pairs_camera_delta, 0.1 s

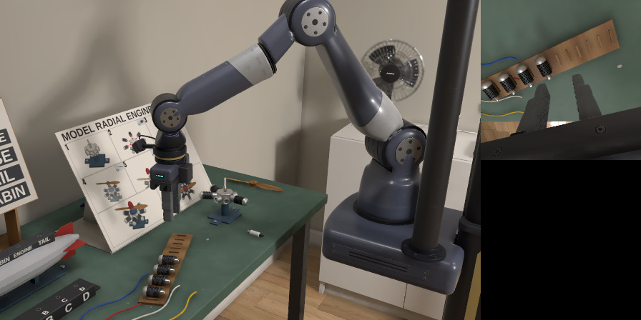R -149 113 1131, -2 93 35, 25 -34 91, 31. Base. Camera 625, 2 -94 -35

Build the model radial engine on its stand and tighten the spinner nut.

position x=-11 y=+47 z=-12 rotation rx=-0.3 ry=-5.5 rz=-2.4 | base forward=+0 left=+0 turn_left=+0.0
